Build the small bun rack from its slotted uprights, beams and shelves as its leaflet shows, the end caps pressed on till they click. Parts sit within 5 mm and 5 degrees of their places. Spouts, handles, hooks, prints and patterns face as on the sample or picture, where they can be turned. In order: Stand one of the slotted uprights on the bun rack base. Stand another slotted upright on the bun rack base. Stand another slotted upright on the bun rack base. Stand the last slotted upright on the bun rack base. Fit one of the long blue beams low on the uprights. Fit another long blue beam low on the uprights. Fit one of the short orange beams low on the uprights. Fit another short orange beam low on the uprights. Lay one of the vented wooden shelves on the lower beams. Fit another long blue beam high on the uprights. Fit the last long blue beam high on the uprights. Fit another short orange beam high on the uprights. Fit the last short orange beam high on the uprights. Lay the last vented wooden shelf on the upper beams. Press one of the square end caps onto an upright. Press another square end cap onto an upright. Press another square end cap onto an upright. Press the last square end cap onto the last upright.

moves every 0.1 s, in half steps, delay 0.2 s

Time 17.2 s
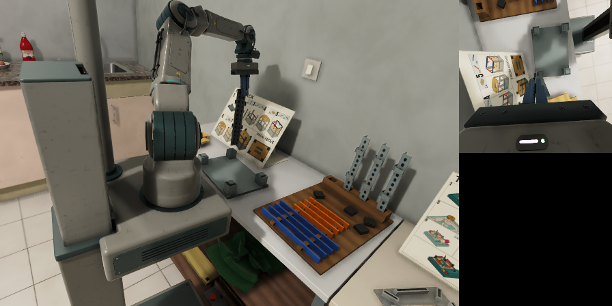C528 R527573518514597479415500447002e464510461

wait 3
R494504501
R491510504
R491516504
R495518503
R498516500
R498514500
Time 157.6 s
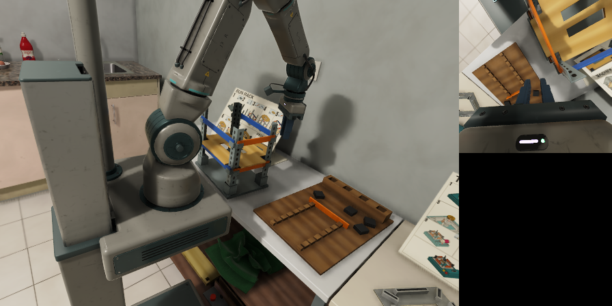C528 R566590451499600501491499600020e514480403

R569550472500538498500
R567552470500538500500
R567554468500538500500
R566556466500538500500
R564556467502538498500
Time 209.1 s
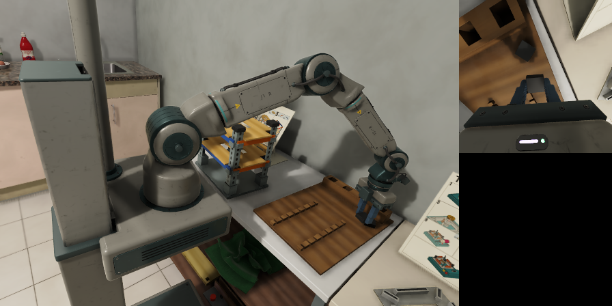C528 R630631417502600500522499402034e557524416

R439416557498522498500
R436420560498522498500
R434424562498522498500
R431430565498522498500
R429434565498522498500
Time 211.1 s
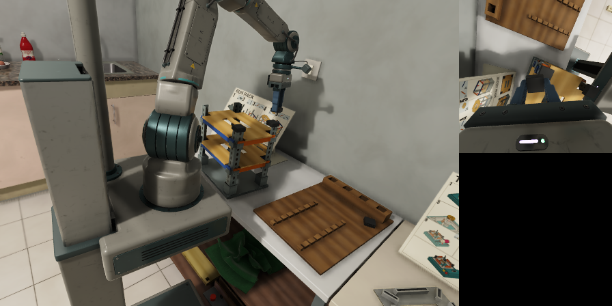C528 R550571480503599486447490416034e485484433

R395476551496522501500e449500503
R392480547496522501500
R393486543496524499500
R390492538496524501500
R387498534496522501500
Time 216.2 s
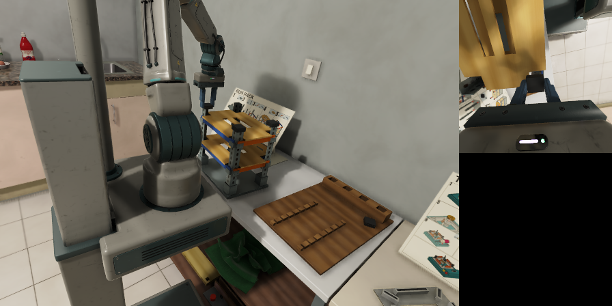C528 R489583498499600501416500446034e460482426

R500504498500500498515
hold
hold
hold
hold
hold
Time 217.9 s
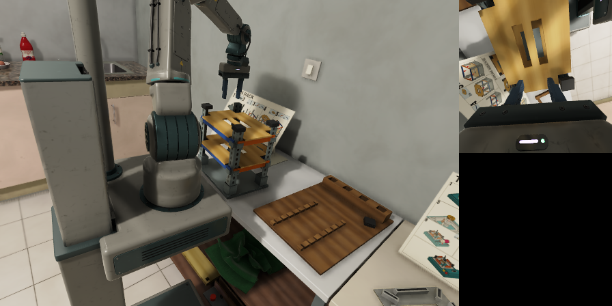C528 R521573499500600500408500461049e470484433

R608530469500516500500
R607532463500516500500
R604534460500516498500
R601536456500516500500
R598538453500516500500
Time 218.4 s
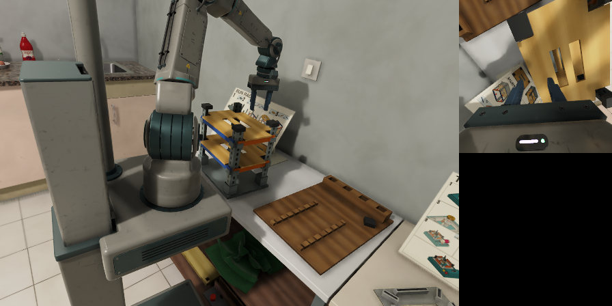C528 R546581492499600500404499474049e483490442

R597538449502516500500
R596538445502516498500
R595538441500516498500
R593538442500516500500e565536516
R591540440500516500500
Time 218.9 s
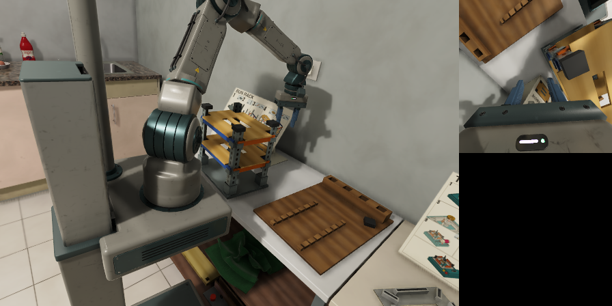C528 R575592478500600500401500489049e500497447

R589540439500516498500
R588540435500516498500
R587542433500516500500
R585542433500516500500
R585542431500516498500
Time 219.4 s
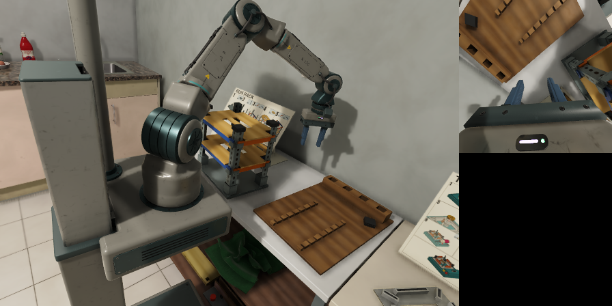C528 R596601463500600500400500502049e519507448

R583542432500516498500
R582544430502516500500
R582546430502516500500
R582548430500516498500
R581550432500516498500
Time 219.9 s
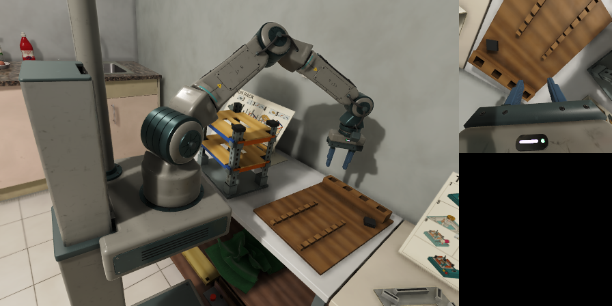C528 R620614444499600501402499518049e539520442

R579554433500516500500
R578558435500516500500
R574564440500516498500
R561568453500516498500
R545570465500512498500
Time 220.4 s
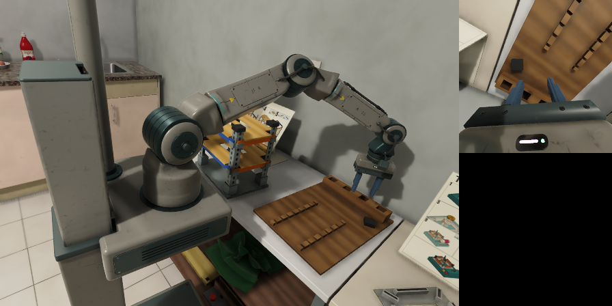C528 R639627428499600500405499531049e558540429

R527558482500508498500
R511542493e511538493
R502522500502502498500e503518503
hold
hold
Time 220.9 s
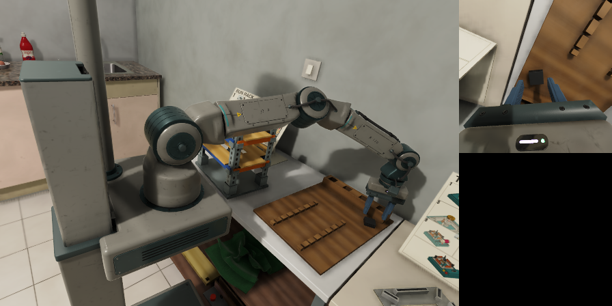C528 R647642422500600500408500538049e564553424

R500498500500500500500
hold
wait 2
R498512502
R499524504500498500500
R499530506
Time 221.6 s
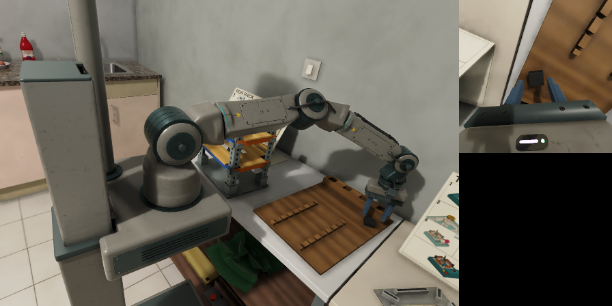C528 R647643422500600500408500539049e564553424

R500526502500498500500
R500522500
R500516500
R500508502
R500502500
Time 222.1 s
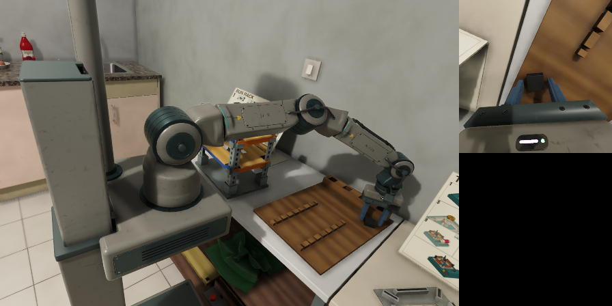C528 R647649423500600500407500537049e564558423

hold
R500500500500500500460
R500500500500500500460
R500500500500500500460
R500500500500500500490
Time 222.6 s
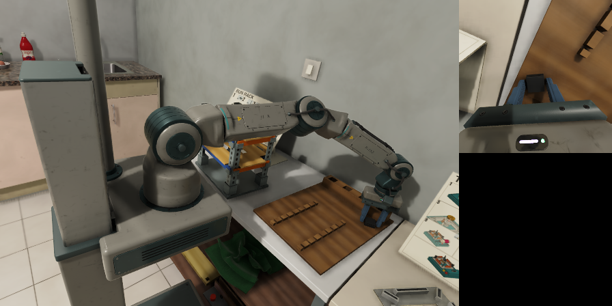C528 R647650423500600500407500537034e564558423

R500500500500500500490
R498500500500500500490
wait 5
R500482500
R500462500
R495438505498496500500
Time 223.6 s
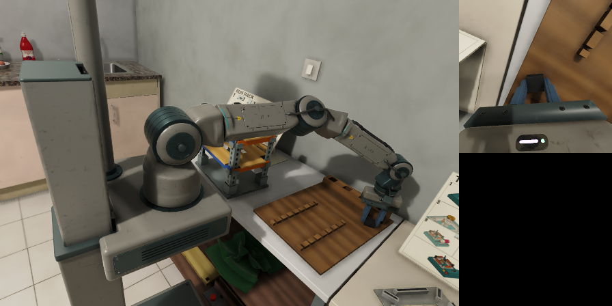C528 R646650423500600500407500537034e564557424

R482426510498492500500
R463418527498488498500
R444418542496484499500
R430426553496482499500
R423434559496482499500e426420560
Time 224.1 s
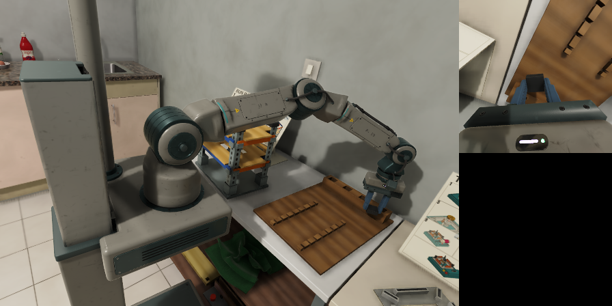C528 R642632426501600499405501531034e556539431

R419440559496482499500e421428557
R418444562496484499500e419432549
R416446562498484500500e419434539
R416450562498482500500
R418450562498482498500
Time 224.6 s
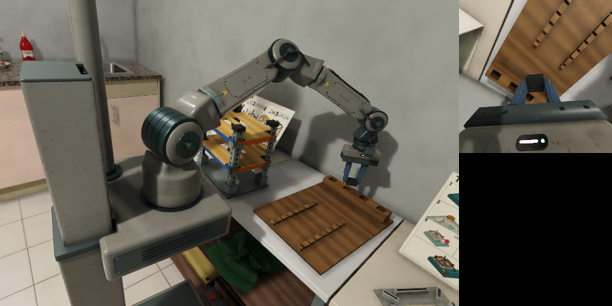C528 R619614443504600496401504515034e536520445

R418450564496484499500
R416450564496484499500
R416452564498482498500
R418452564498482498500
R418450564498484498500
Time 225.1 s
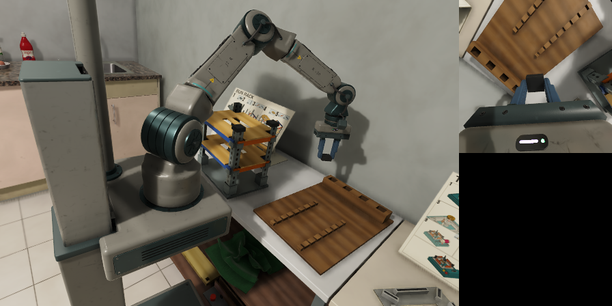C528 R600602458506600494400506500034e514506449

R418450564498484498500
R418450564497484497500
R418450562497482497500e423474497
R418450564498482498500
R418452564498484498500
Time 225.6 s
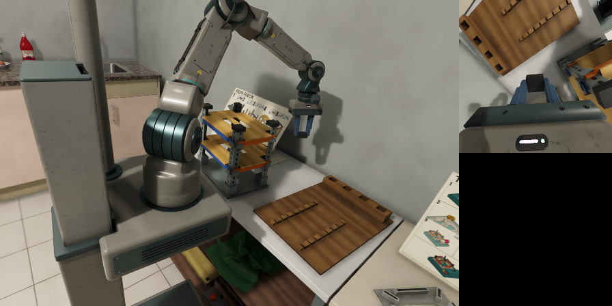C528 R578589475510599493401509485034e494497449

R420452563497484497500
R418452564497482497500
R419452566500482498500
R419454566500484498500
R417458566500484498500
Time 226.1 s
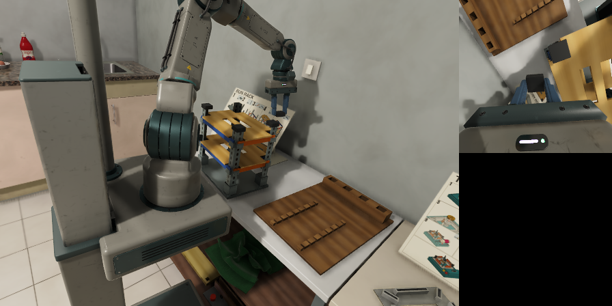C528 R556576491514599493405511469034e478492445

R415462569497482497500
R414470571497482497500
R416488571499484496500
R417506566500484498500e459520518
R434526552500486498500
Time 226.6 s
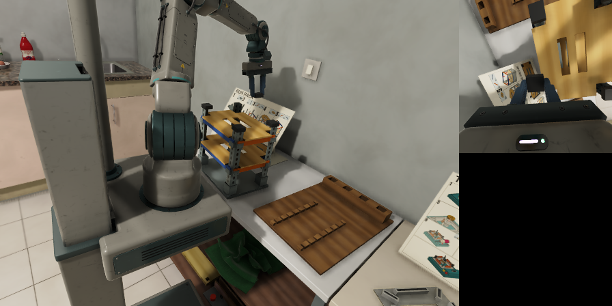C528 R531567511518598494412513454034e468493445

R455538537500490498500
R478540519500492498500
R493532506
R498520500
hold
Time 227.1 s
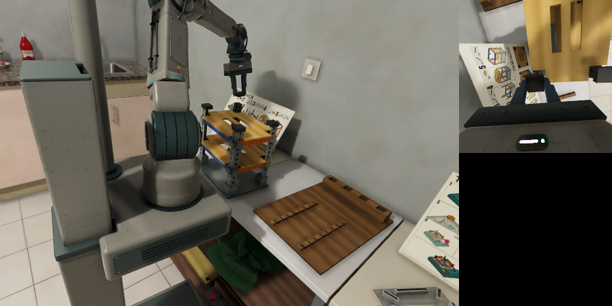C528 R521575519520598495417514446034e462497449

hold
hold
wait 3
R498508498
R494516499500498500500
R494520499
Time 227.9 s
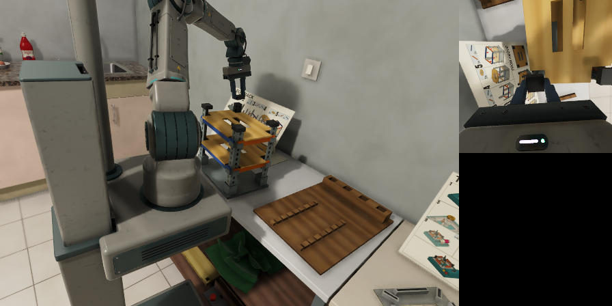C528 R521577519520598495417514447034e462498450

R498516500
R500512500
R502508500
R504504499
R510502498
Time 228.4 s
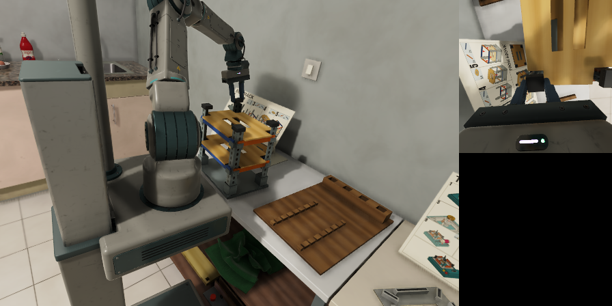C528 R520581519520598495417514446034e461498450

R508502498501500504500
R503504497502500508500
R502506498504500516500
R502506498505500523500
R502506500506500525500
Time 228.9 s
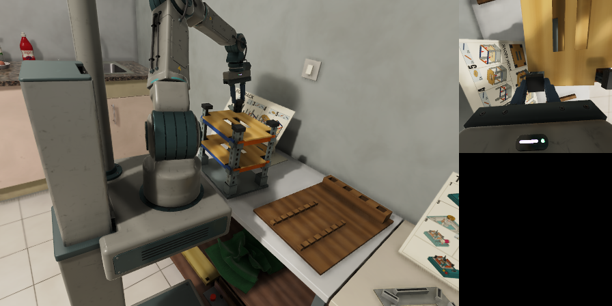C528 R521582519514599497417510446034e464498451

R498508500505500521500
hold
hold
hold
hold
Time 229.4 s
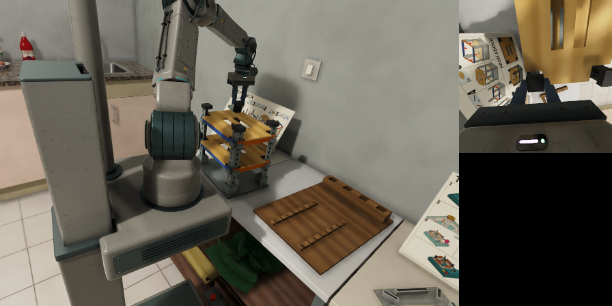C528 R521583519500600500416500446034e471497451

R500508500
R500518500
R500524498
R500532498
R500532498
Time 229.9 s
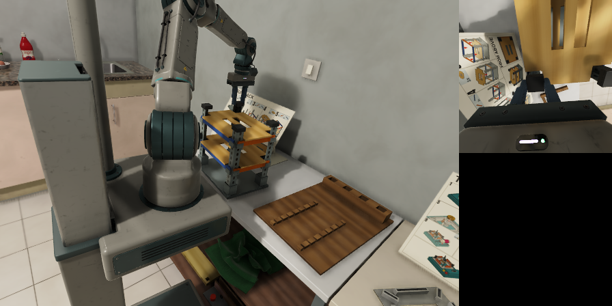C528 R521583519500600501416501446034e471497451

hold
R500522500
R500510500
R500502500
R500498498
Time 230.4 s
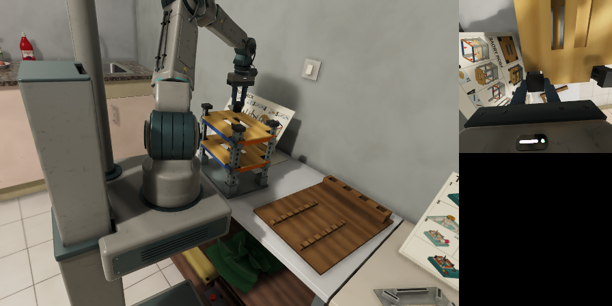C528 R521583519500600501416501446034e471497451

R500496498
hold
hold
R500500498
R500502498500500502515
R500504498
